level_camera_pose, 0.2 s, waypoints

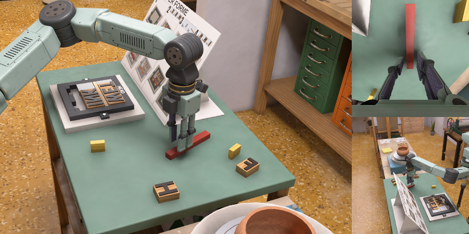R 36 666 906, 0 100 0, 69 0 -72, 32. Base. Camera 713, 2 55 83, 100 -4 0
R509666476500600500569500428032 B500500500

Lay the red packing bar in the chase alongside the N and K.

R509670477
